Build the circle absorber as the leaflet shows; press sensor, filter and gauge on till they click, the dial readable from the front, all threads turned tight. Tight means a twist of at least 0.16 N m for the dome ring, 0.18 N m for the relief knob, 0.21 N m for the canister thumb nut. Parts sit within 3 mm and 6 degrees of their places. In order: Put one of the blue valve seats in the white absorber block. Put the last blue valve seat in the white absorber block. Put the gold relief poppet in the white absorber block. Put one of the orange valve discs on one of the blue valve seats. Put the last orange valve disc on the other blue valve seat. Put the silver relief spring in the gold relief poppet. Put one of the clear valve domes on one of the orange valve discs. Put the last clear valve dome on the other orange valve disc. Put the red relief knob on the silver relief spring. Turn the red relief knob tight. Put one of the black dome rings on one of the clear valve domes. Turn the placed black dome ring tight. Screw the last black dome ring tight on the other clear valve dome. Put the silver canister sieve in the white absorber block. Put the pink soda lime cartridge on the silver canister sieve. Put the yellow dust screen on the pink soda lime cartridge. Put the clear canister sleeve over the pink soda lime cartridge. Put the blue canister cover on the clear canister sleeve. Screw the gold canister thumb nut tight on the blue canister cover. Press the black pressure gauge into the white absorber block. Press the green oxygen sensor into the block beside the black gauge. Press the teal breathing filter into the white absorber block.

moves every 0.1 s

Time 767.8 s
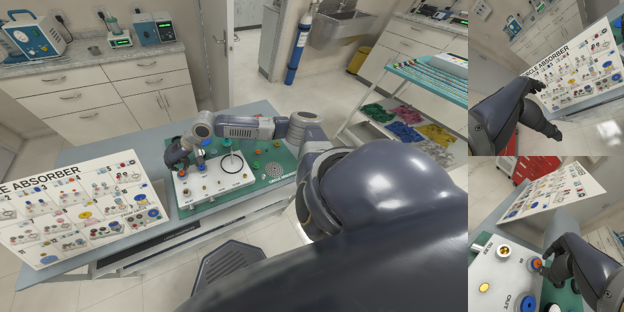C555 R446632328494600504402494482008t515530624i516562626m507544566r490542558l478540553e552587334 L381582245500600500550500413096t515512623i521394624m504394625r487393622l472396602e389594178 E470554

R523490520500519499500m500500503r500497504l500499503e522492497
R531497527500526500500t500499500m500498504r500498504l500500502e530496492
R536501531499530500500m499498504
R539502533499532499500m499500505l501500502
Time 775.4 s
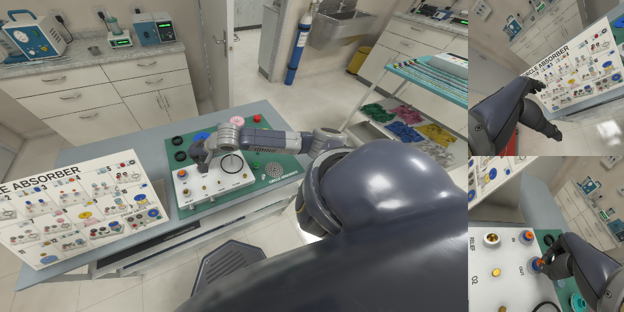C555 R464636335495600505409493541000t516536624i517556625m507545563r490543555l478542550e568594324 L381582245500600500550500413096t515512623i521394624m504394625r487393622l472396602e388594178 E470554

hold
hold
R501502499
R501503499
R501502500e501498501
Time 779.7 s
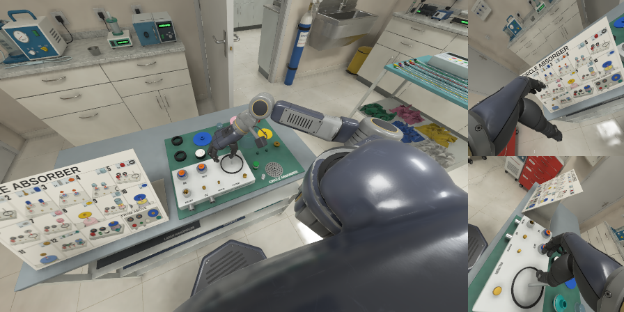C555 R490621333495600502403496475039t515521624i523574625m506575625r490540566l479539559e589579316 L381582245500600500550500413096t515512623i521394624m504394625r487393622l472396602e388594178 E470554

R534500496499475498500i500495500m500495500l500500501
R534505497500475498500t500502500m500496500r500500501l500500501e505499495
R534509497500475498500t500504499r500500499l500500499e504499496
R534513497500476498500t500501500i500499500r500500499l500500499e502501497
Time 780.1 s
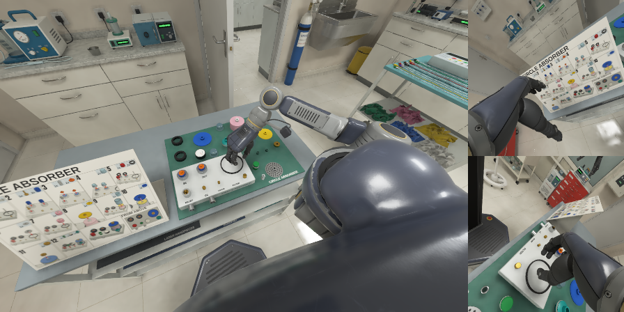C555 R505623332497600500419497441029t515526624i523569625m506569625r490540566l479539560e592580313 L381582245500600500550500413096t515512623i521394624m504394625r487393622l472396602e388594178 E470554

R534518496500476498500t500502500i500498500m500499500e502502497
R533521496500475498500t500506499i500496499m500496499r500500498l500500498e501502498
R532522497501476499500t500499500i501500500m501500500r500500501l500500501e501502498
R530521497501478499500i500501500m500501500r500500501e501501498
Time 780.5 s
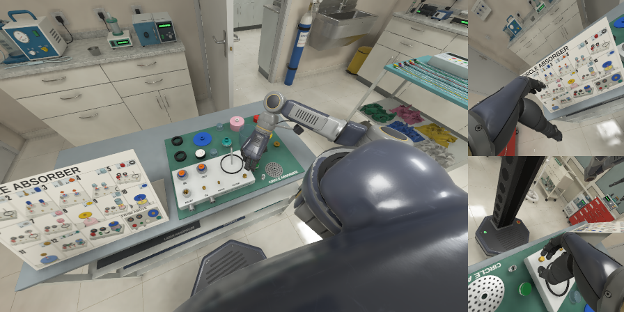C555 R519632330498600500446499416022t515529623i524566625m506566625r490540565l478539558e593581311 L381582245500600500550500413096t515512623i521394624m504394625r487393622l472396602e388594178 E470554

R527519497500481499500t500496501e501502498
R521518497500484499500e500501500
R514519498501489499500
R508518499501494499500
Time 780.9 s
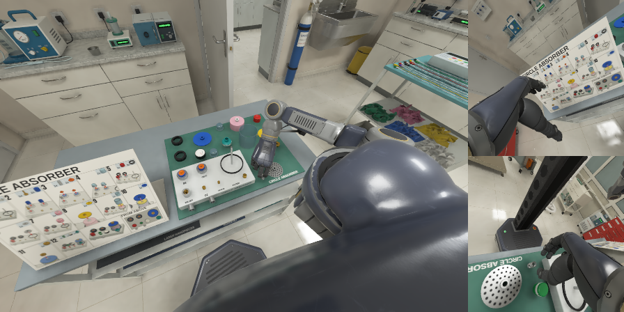C555 R529640329499600500467500406028t515525624i523568625m506568625r490540566l478539560e593582310 L381582245500600500550500413096t515512623i521394624m504394625r487393622l472396602e388594178 E470554

R504515499
R502510499500499500500
R501504499
hold
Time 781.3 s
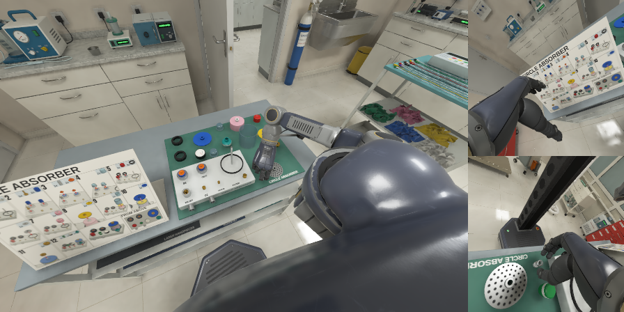C555 R530645329499600500469500405028t515525624i523568625m506568625r490540566l478539560e593584309 L381582245500600500550500413096t515512623i521394624m504394625r487393622l472396602e388594178 E470554

hold
hold
R500504499t500501500i500501500
R500508498500501499500t500506499i500499500m500498500r500500499l501500499
R500509499t500502500r499500500
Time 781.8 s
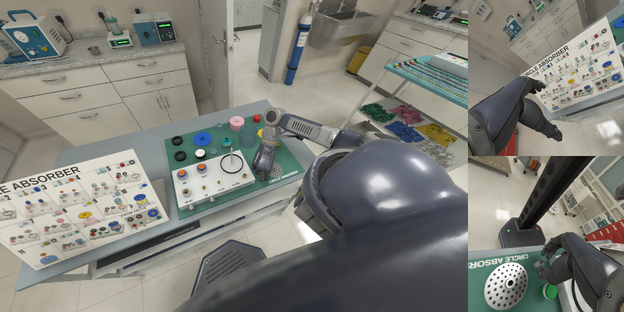C555 R530646329500600500469500405028t515526624i523568625m506568625r490540566l478539560e592585309 L381582245500600500550500413096t515512623i521394624m504394625r487393622l472396602e388594178 E470554

R500508499t500504499m500499500r500500499
R500506499t500501500i500498500m500498500r500500501
R500504499t500503500i500496500m500496500
hold
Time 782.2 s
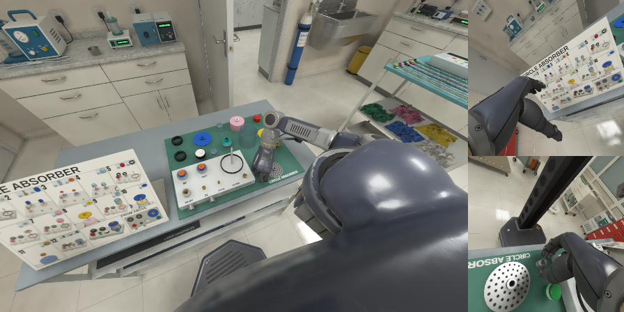C555 R529650329500600500468500405020t515530624i523565625m506565625r490540566l479539559e592586309 L381582245500600500550500413096t515512623i521394624m504394625r487393622l472396602e388594178 E470554

Rt500503500i500496500m500496500
Rt500503500i500496500m500496500
Ri500496500m500496500
Rt500503500i500496500m500496500
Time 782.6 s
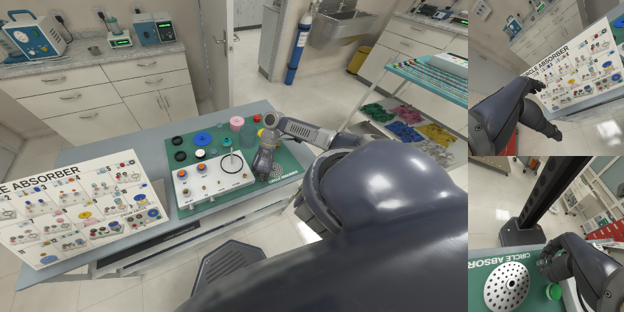C555 R529650329500600500469500405013t515533624i523561625m506560625r490540566l479539559e592586309 L381582245500600500550500413096t515512623i521394624m504394625r487393622l472396602e388594178 E470554

Rt500503500i500496500m500496500
R501498500t500499500i501500500m500495500
R501497500t500502499i500499499m500499499r500500499
R501491499t501507498i499497499m500499499r500500497l500500499
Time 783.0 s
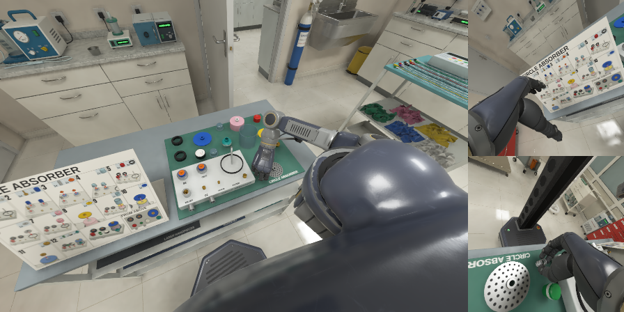C555 R530649329500600500469500405010t515533624i524559625m506556625r490540566l479539559e592586309 L381582245500600500550500413096t515512623i521394624m504394625r487393622l472396602e388594178 E470554

R499484498t501509498l500500497e502491502
R492474497500503500500t500506498r500500497e501488505
R481467494500506500500t500504499m500498499r500500497l500500497e499489507
R466468490500510500500r500500497e493494511
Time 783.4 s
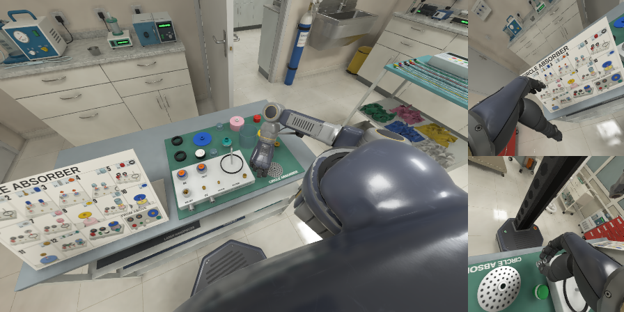C555 R525639328501600500464500407008t515535624i524559625m506558625r490540562l479539556e592582311 L381582245500600500550500413096t515512623i521394624m504394625r487393622l472396602e388594178 E470554

R452474486500515500500l500501498e487499515
R445478483500517500500t501506499m500497499r500501498e483501518
R443481482500518501500i499496499r500501498l500501498e479501520
R442484482500519501500t501507498r500501498e475501521
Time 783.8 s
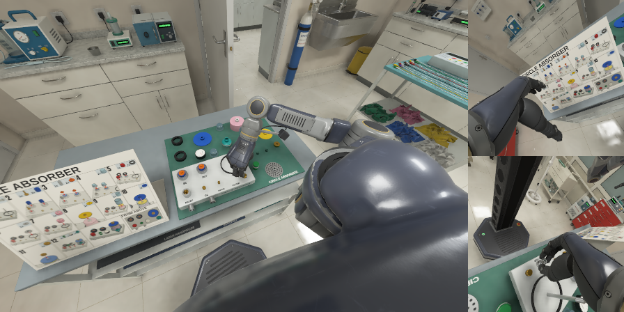C555 R503629321501600500443501418008t515535624i524558625m506557625r490541560l478540554e585582319 L381582245500600500550500413096t515512623i521394624m504394625r487393622l472396602e388594178 E470554

R441488482500519501500t501508497i499495498m500496498r500501498l500501498e470500523
R440492482501519501500r500501498e466499524
R440495483501519501500t501508498l500501498e460498524
R440498483500519501500e457498522
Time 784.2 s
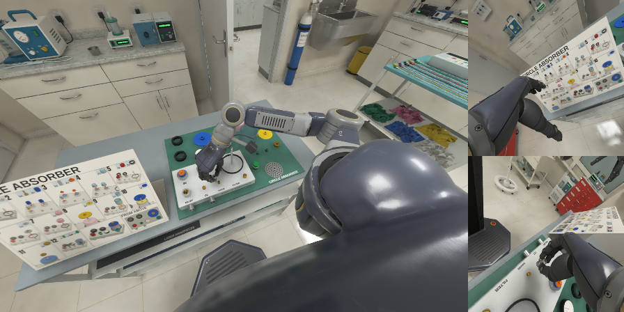C555 R476625314501600500422501437008t515535624i523558625m506557625r490542557l478541552e570581330 L381582245500600500550500413096t515512623i521394624m504394625r487393622l472396602e388594178 E470554

R442502483500519501500r499501499e455496520
R451505485501516501500
R462507489501512501500
R478510494501508501500
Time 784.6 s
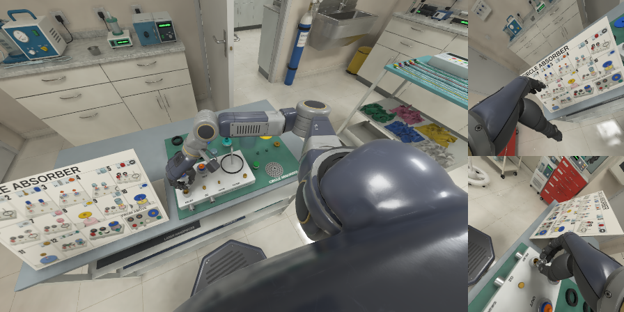C555 R455626308501600500410501457008t515535624i523558625m506557625r490542556l478542551e552579337 L381582245500600500550500413096t515512623i521394624m504394625r487393622l472396602e388594178 E470554

R492511498
R499508500500501501500
R501505500
hold
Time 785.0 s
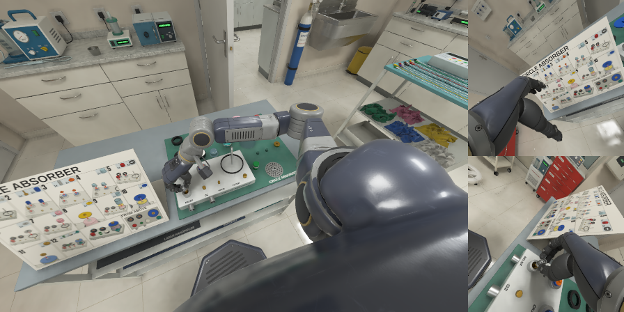C555 R452630307501600500409501460008t515535624i523558625m506557625r490542556l478542551e550581336 L381582245500600500550500413096t515512623i521394624m504394625r487393622l472396602e388594178 E470554

hold
hold
R501501500499500499500
R502503500497500498500
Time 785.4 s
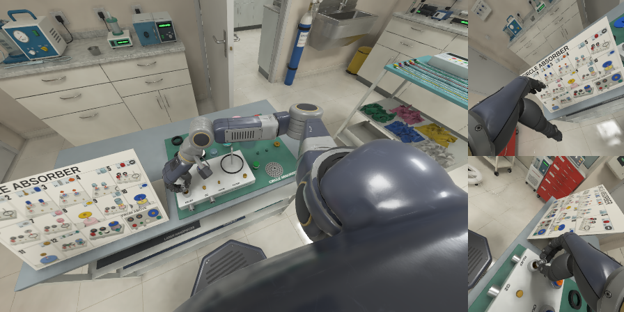C555 R452630307501600499409501460008t515535624i523558625m506557625r490542556l478542551e550581336 L381582245500600500550500413096t515512623i521394624m504394625r487393622l472396602e388594178 E470554

R502506500
R501509499499500499500
R501508499
R501504500
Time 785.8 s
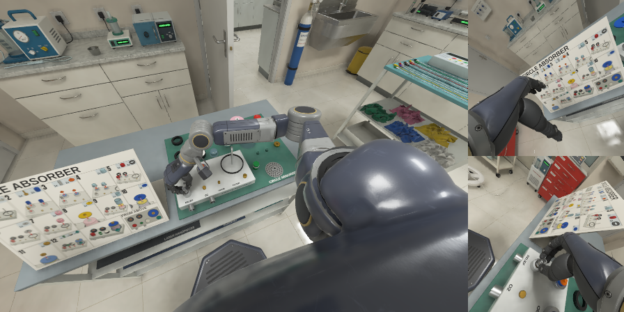C555 R452634307503600497409502460008t515535624i523558625m506557625r490542556l478542551e549583336 L381582245500600500550500413096t515512623i521394624m504394625r487393622l472396602e388594178 E470554

R501502500
R501502500
hold
hold
hold
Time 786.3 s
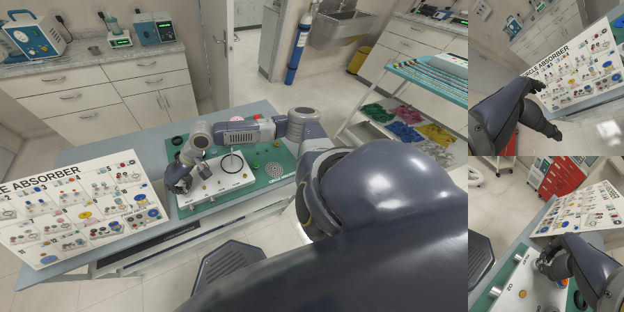C555 R452635307503600497409502460008t515535624i523558625m506557625r490542556l478542551e550584336 L381582245500600500550500413096t515512623i521394624m504394625r487393622l472396602e388594178 E470554

R501502499
R501505499e500500500
R501507499
R501506500
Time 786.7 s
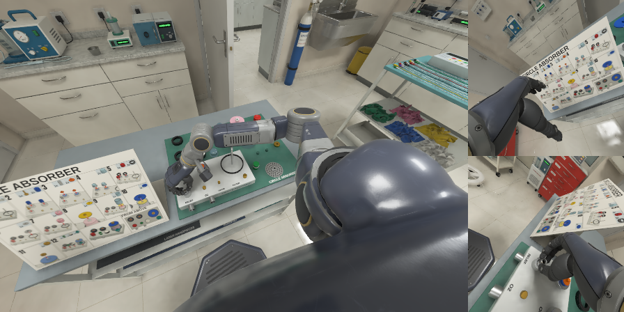C555 R452637307503600497409502460008t515535624i523558625m506557625r490542556l478542551e550584336 L381582245500600500550500413096t515512623i521394624m504394625r487393622l472396602e388594178 E470554

hold
hold
hold
R501500499t500504499i500498500m500498500
R501501499t499500500i500499500m500499500
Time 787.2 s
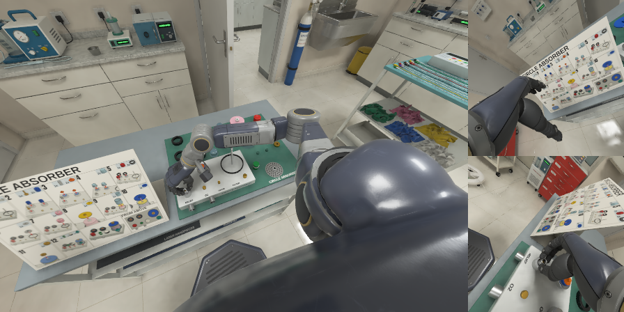C555 R452638307503600497409502460008t515535624i524558625m506557625r490542556l478542551e550585335 L381582245500600500550500413096t515512623i521394624m504394625r487393622l472396602e388594178 E470554

Rt500498500i500501500m500501500
R501499500t500497500i500503500m500503500
R501493500t500497500i500505500m500505500
R502486502t500501500i500500499m500500499
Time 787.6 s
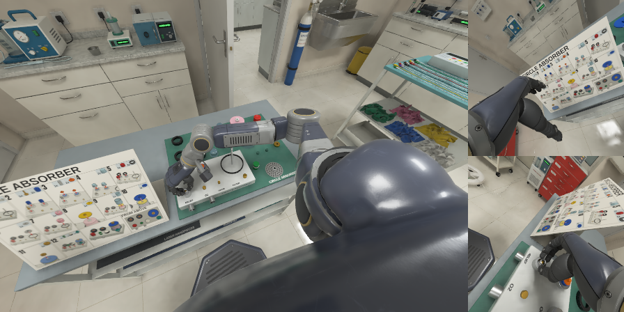C555 R452637307503600497409502460013t515532624i524560625m506559625r490542556l478542551e550585335 L381582245500600500550500413096t515512623i521394624m504394625r487393622l472396602e388594178 E470554

R504482510500503500500t500494500i500507500m500508500r500499502l501498504
R507481522500506501500t500485500i500515500m500516500r500498506l500499503
R511487537500510501500t500484500i500516501m500517501r500500505l501498506e518492498
R514493550501513500500m500511500r500500503l500499503e520492497
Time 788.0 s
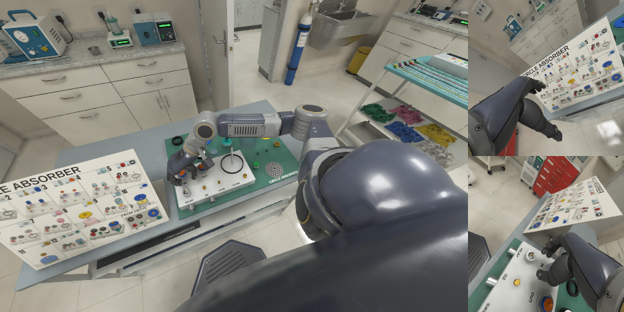C555 R455630317502600497405501468040t515519625i524575626m507575625r490541561l478540555e555581336 L381582245500600500550500413096t515512623i521394624m504394625r487393622l472396602e389594178 E470554

R515495556501515500500i500504500r500500502l500500503e519495496
R515496558501516501500r500500502l500500502e517496496
R516498558501516500500r500500502l501499502
R516499558501516500500r500500502l501500501
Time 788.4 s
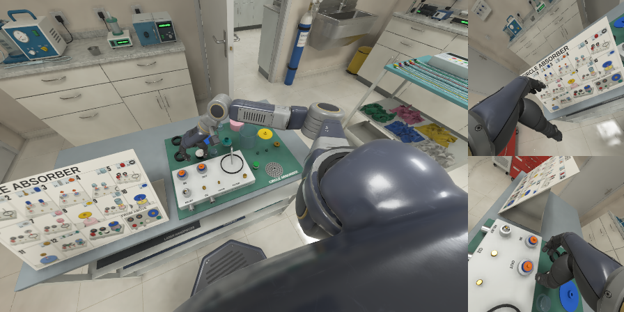C555 R461628342501600497400501491049t515515624i524578626m507579625r490541564l478539558e562579334 L381582245500600500550500413096t515512623i521394624m504394625r487393622l472396602e388594178 E470554

R516501558501516500500l501500501
R516504558501515500500r500499501e501499500
R515506558501515501500r500499501l500500501e498499501
R515508558501516501500e494500502
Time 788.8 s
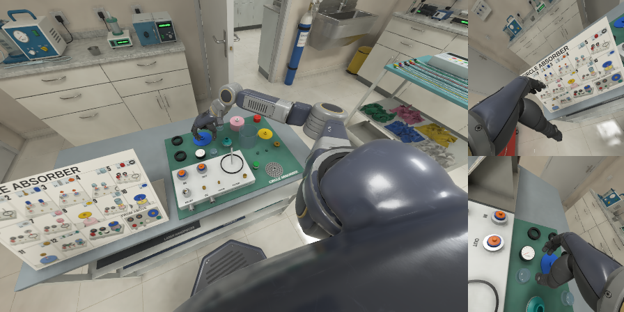C555 R468630368500600498401500515049t515515624i524578626m507579625r490540565l479539559e563579333 L381582245500600500550500413096t515512623i521394624m504394625r487393622l472396602e388594178 E470554

R515510557501516500500
R515511557502515500500
R515512556502515500500
R514513552502515500500
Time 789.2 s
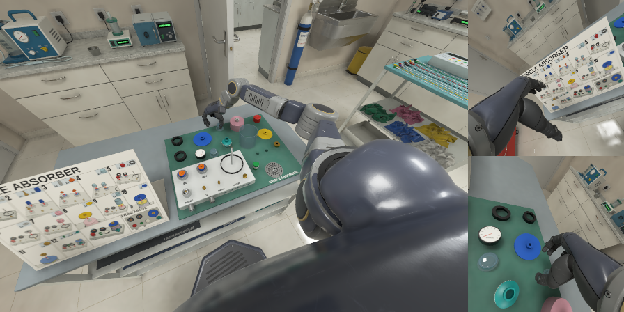C555 R474635391499600499406500535049t515515624i524578626m507579625r490540566l479539560e557581335 L381582245500600500550500413096t515512623i521394624m504394625r487393622l472396602e388594178 E470554

R511515542501512499500
R508517530501508499500
R504517516501504500500e485503502
R501515505
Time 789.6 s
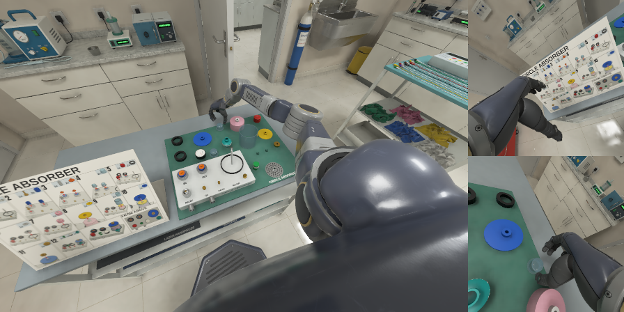C555 R479643408500600499413500550049t515515624i524578626m507579625r490540566l479539560e549582336 L381582245500600500550500413096t515512623i521394624m504394625r487393622l472396602e389594178 E470554

R500508500
R500502499501501500500
hold
hold
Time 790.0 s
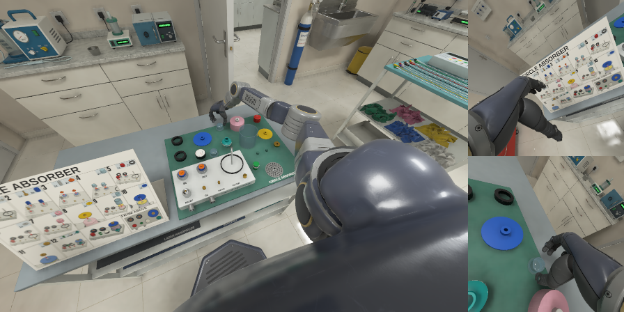C555 R478645408500600500414500550049t515515624i524578626m507579625r490540566l479539560e548583336 L381582245500600500550500413096t515512623i521394624m504394625r487393622l472396602e388594178 E470554

R502506499500499500500t500501500i500499500
R502512499t501505500i500497500m500498500l500500499
R500514499t500502500i500499500l501500500
R500513499t500505500i500497500m500498500
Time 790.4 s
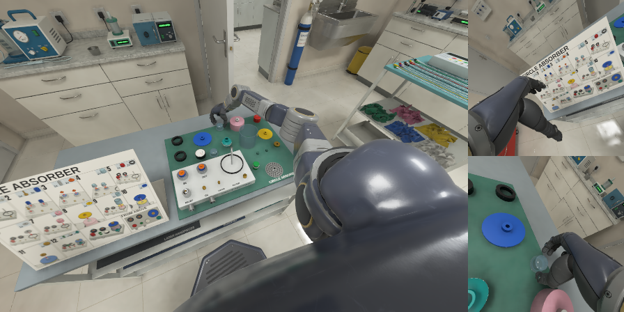C555 R479648408500600500413500550045t515517625i524577626m507578625r490540566l478539559e547585336 L381582245500600500550500413096t515512623i521394624m504394625r487393622l472396602e388594178 E470554

R500508499t500503500i500496500m500497500
R501504499t500505500i500494500m500495500
Rt500504500i500494500m500495500
Rt500504500i500494500m500495500
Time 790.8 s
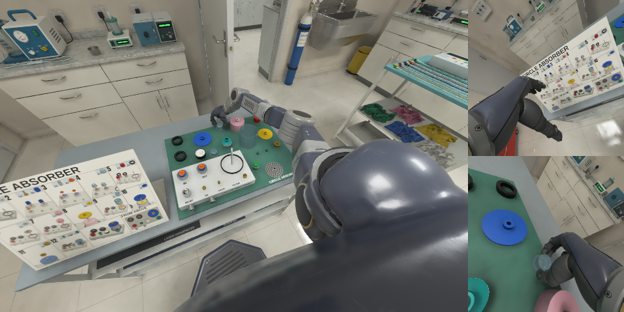C555 R478652408500600500413500550035t515522625i524571626m506573625r490540566l479539559e546587335 L381582245500600500550500413096t515512623i521394624m504394625r487393622l472396602e388594178 E470554

Rt500504500i500494500m500495500
Rt500500499i500499500m500495500
Rm500498500
Rt501507499i499496499
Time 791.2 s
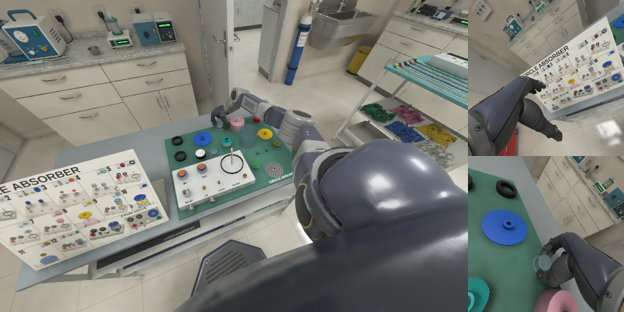C555 R478652408500600500413500550032t515522624i524568626m506569625r490540566l479539559e546587335 L381582245500600500550500413096t515512623i521394624m504394625r487393622l472396602e388594178 E470554

R501498499t501513498i499493499m500498499r500500497l500500498
R501496499t501512498
R501491499m500496498r500500497l501500497
R500486498i499493498r500500497
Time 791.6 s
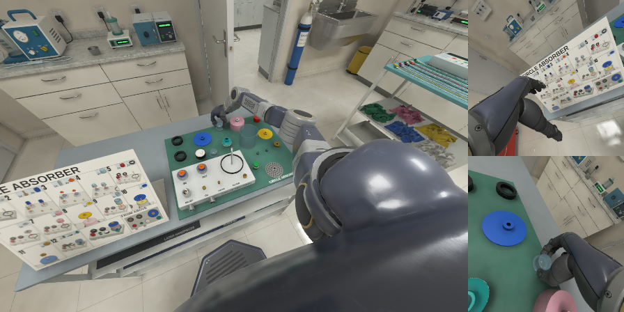C555 R478651408500600500413500550030t515524624i524568626m507569625r490540563l479539558e547586335 L381582245500600500550500413096t515512623i521394624m504394625r487393622l472396602e388594178 E470554

R497480492l501500498
R493476482r500500497l500500498e517489500
R488479467500499500500t501511498l500500498e522489499
R483485454500498500500m499495499r500501497l500500498e522492497
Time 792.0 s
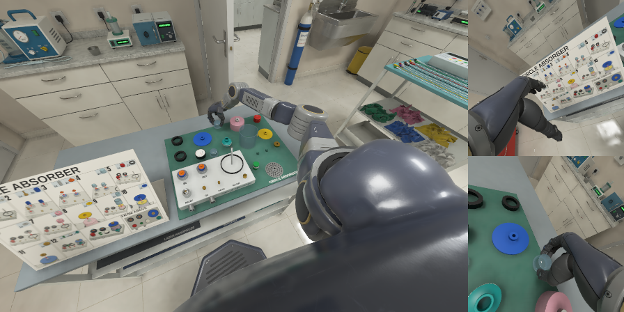C555 R476642403500600500413500550029t515524624i524567626m507569625r490540560l479539555e554582335 L381582245500600500550500413096t515512623i521394624m504394625r487393622l472396602e388594178 E470554

R480488448500498500500t501513497i499493498l500501498e518493497
R479489446500498500500t501514497i499492498r500501498l500501498e512492499
R478489445499498500500m500495498r500501498e507491500
R478488445499498500500l500501499e502493501
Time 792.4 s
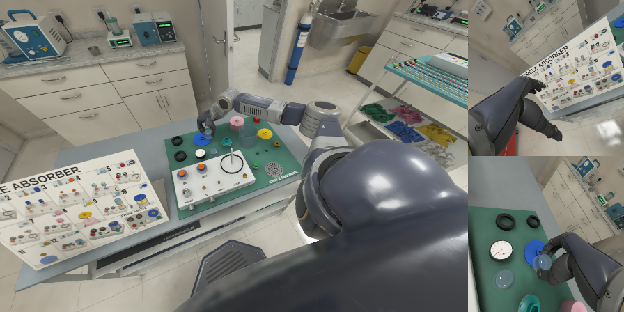C555 R466637378500600501411500547029t514524624i524567626m506569625r490541557l479540552e560578334 L381582245500600500550500413096t515512623i521394624m504394625r487393622l472396602e388594178 E470554

R479488445500498500500r500501499l500501499e499493502
R479489445500498500500e493493504
R479489446499498500500e488495505
R478489446499498501500r499501499e484498505
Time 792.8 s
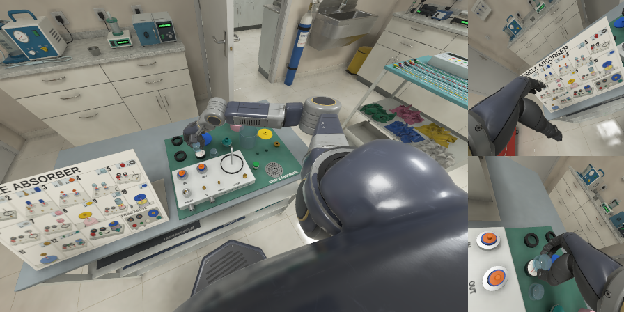C555 R456632354500600501410500544029t514524624i524567626m506569625r490542556l478541551e558575336 L381582245500600500550500413096t515512623i521394624m504394625r487393622l472396602e388594178 E470554

R479488446499498501500e480499505
R480490449499498500500e477498506
R483494457500498500500
R488499467
